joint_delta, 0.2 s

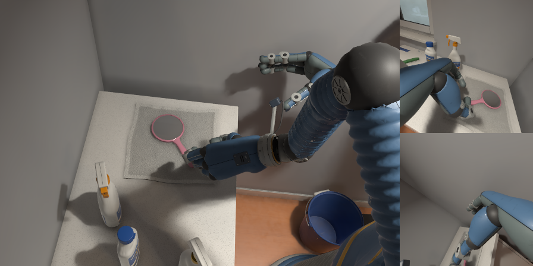R joints 129 14 16 134 -22 73 64, 649 -51 265, 41 89 -21, 90 -43 -4, 154, tips 26 -17 196, 37 167 199, 7 168 200, -22 168 194. L joints 134 -8 22 124 68 58 38, 664 219 136, 64 -10 -76, -18 -98 -2, 22, tips 29 -41 176, 30 -109 179, 11 -70 120, -18 -65 106. Torso joints 328. Camera 274 691 1143, 36 -41 -84, -65 -75 9

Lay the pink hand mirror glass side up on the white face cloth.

done
